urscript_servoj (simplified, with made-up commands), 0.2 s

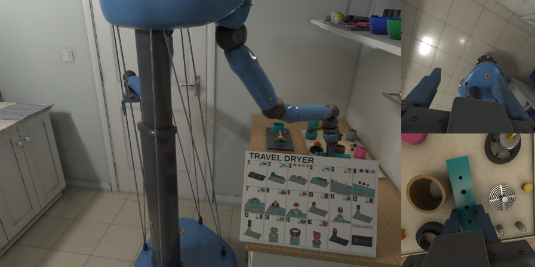R joints 23 29 57 -5 -77 31, 585 -451 862, 11 -14 -98, -80 -60 0, 31. L joints 90 0 110 0 -110 -37, 80 564 929, 0 0 -100, 80 -60 0, 94. Torso joints 777. Base. Camera -721 -939 1547, 61 67 -42, 74 -67 0
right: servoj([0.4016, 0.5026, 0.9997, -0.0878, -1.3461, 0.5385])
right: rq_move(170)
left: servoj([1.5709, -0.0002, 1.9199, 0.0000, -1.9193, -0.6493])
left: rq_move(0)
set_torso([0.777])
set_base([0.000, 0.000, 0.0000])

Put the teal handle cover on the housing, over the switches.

right: servoj([0.3997, 0.4862, 1.1488, -0.0867, -1.4814, 0.5285])
right: rq_move(255)
set_base([0.000, 0.000, -0.0001])
